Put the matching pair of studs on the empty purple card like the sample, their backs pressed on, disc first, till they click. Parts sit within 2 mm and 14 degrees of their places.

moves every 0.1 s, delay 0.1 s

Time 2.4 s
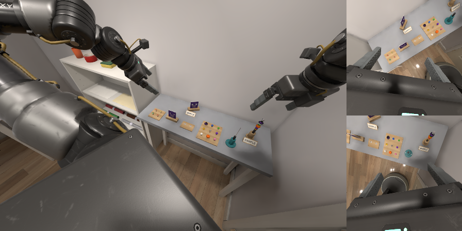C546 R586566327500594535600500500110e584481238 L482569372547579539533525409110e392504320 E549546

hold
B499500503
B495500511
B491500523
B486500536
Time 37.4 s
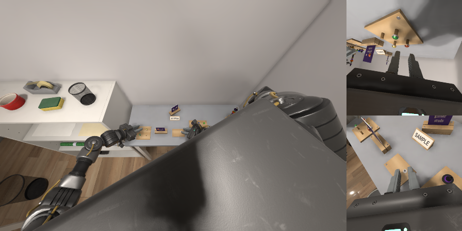C560 R520691332435566537550500587019e606607333 L448688337553562558426500567022e405631236 E470560

R494507503 L501507499
R495505502e492502504 L500506500
R496504502 L500505500
hold
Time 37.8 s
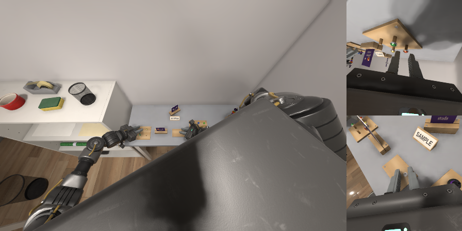C560 R518694333435566537550500587019e603608334 L447692337552562558426500567022e405631237 E470560

hold
hold
R500500500500500500482 L500500499500499500478
R500500500
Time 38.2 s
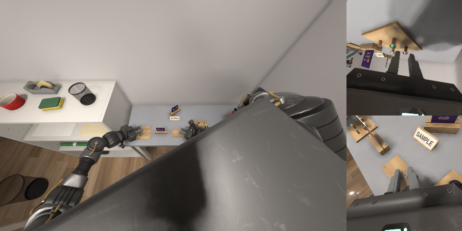C560 R517695333435566537550500587019e603608334 L448692337552562559425500567022e406631237 E470560

hold
hold
hold
hold
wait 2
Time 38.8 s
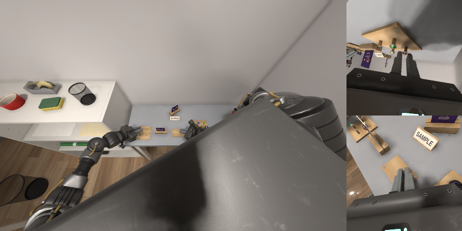C560 R518695333435566537550500587005e603608334 L447692337552562559425500566012e406631236 E470560

R500498500 L500495500
R500495500 L500489500500501500500
R500493500 L501483500502503502500
R500492500 L502480499504505505500
R500492500 L506481496507508508500
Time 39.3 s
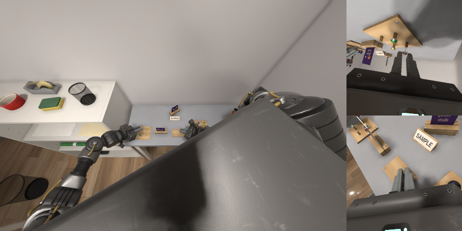C560 R517693333435566537550500587005e604607334 L448687337552562558427497568012e403630235 E470560

R499492499 L510484494509511511500
R498492499 L515491492511512512500
R498492499 L516495492511512512500
R498492499 L517499491511513512500
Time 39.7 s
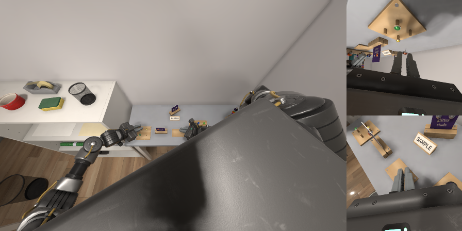C560 R517689333435566537550500587005e605606335 L452682334551562559440478577012e402630233 E470560

R497492498 L516499492511513512500
R497493498 L516500492511512512500
R496493498 L515500491511512513500
R496494498 L515500491511512513500
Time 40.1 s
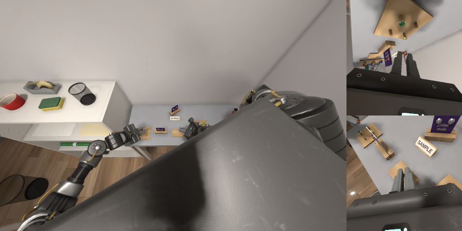C560 R516686333435566537550500587005e605605335 L459681331551562559460456580012e402631231 E470560

R495495498 L514500492511513512500
R494495497 L514500492511513512500
R493495497 L514500492511512512500
R493496497 L514501492511512512500
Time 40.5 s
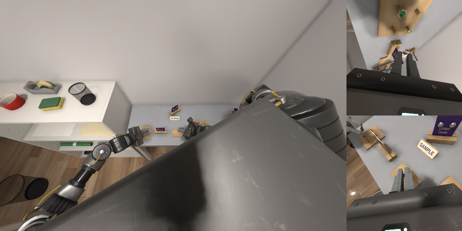C560 R514684331435566537550500587005e605606335 L466681327551562560486437576012e401631229 E470560

R493496496 L514501492511512512500
R493497496 L513500493511512513500
R493498496 L513500492511512513500
R494498497 L513500492511513512500
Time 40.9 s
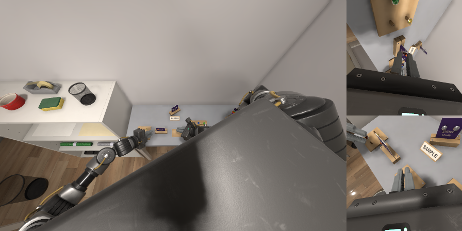C560 R511683330435566537550500587005e603607335 L470682324550562561508426567012e401631228 E470560

R494498496 L514501492511513512500
R493498496 L513501493511512512500
R492499496 L514500493511512512500
R493499496 L514501493510512512500
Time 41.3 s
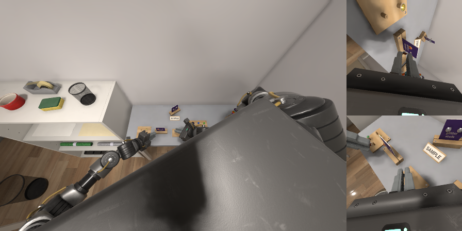C560 R508682329435566537550500587005e601609335 L476682321550561562532421552012e402632228 E470560

R493499496 L514501493511512513500
R494499497 L514502495511512513500
R494499497 L515503496511512512500
R495499497 L515505500511513512500
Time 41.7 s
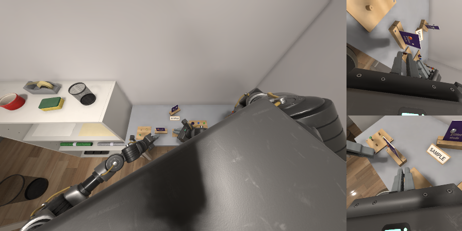C560 R505682327435566537550500587005e599611334 L483683319550560562556423529012e403632229 E470560

R495499498 L514507504511513512500
R496499498 L511508510510512512500
R497499499 L509507514510511512500
R498500498e496500503 L505504515507508509500
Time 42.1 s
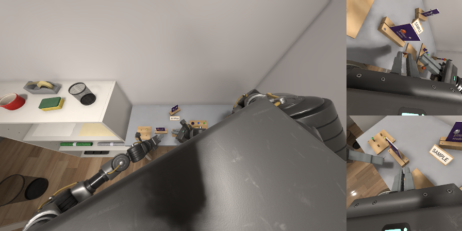C560 R504681326435566537550500587005e598612334 L487686321551559562571430509012e406632235 E470560

R498500499 L502501513504505505500
R498500499 L500501507
hold
L499500500
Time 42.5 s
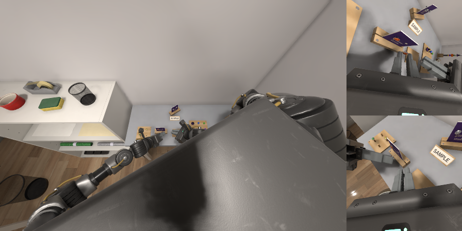C560 R503681326435566537550500587005e597612334 L488686325551559562575434501012e407631239 E470560

hold
hold
R498498505492501499500
R497497510484502497500 L500500501
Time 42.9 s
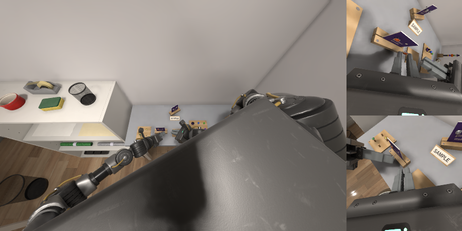C560 R503681327435568535550503586005e597610336 L488686326551559562575434501012e407631239 E470560

R496496513480503496500
R498497512479504495500 L499500502
R498497510479504495500
R499497509480504495500
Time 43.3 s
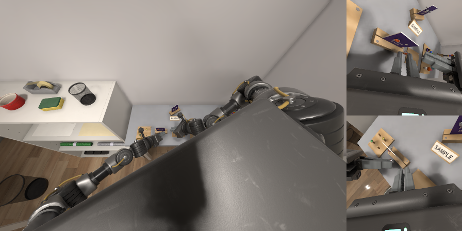C560 R501680331440577520555521581005e594596348 L488686326551559562575434501012e407631239 E470560

R499498509480503495500 L500500500
R498498510479504495500
R498498509479504495500 L500500501
R497498509480504496500e486483513
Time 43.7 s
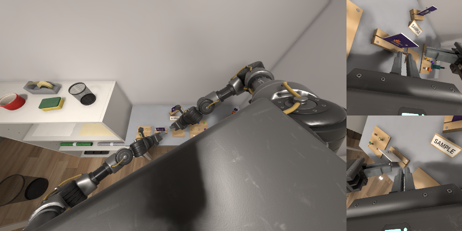C560 R501679334445584500561539569005e589587355 L488686326551559562575434501012e407631239 E470560

R497498508480503496500 L500499501
R496498507480503496500
R496499506480504496500
R495499506480504496500 L500500500
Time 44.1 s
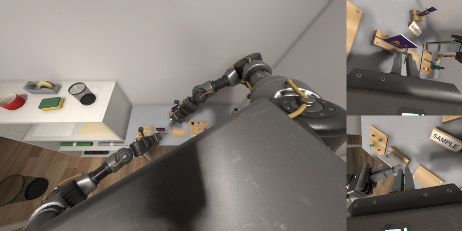C560 R499678338450584479566553553005e584583359 L488686327551559562575434501012e407631240 E470560

R494499506480504496500
R493499505481503496500
R493500504481503496500 L500500501
R492500503480504496500
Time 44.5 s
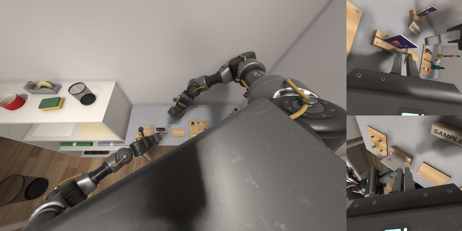C560 R497678340453577456573562530005e577584360 L488686327551559562575434501012e407631240 E470560

R492500502480504496500
R491501501481504496500
R490501499481503496500
R490501498483503496500
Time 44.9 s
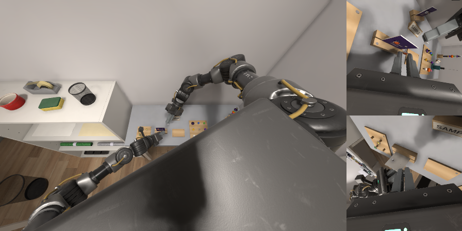C560 R493679341454566441577563511005e567588360 L488686327551559562575434501012e407631240 E470560

R494501498489502498500
hold
R500500499 L500500500
hold
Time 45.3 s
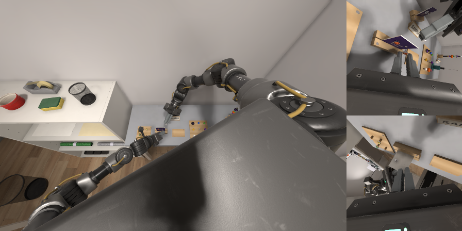C560 R492679340454559433579562500005e563590359 L488686327551559562575434501012e408631240 E470560

hold
L500500501
hold
L500500502
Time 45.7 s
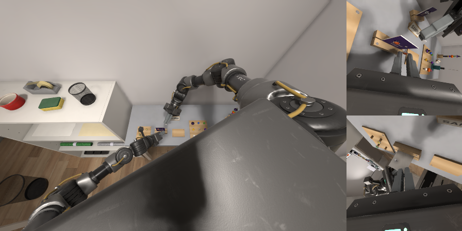C560 R491679340454559434579562501005e563590359 L488686327551559562575434501012e408631240 E470560

hold
L500500502
L500500502
hold
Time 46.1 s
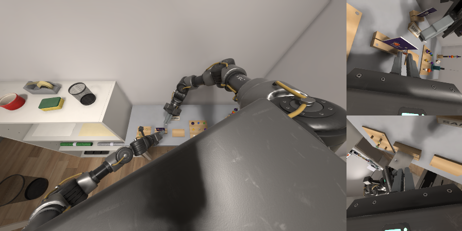C560 R491679340454559434579562501005e562590359 L488686328551559562575434501012e408631241 E470560

L500500502
hold
L501499502
hold
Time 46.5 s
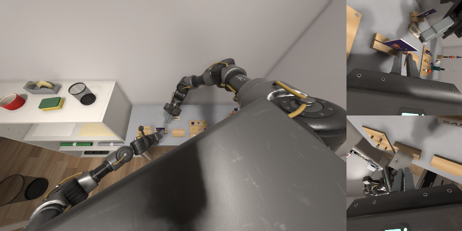C560 R491679340454559434579562501005e562590359 L488686329551559562575434501012e408630241 E470560

L500500502
hold
hold
hold
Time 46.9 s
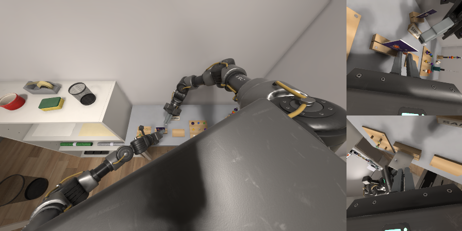C560 R491679340454559434579562501005e563590359 L488686329551559562575434501012e408630242 E470560

R496505500 L500499501
R492511499 L500500502
R490513498 L500500503
R491512498
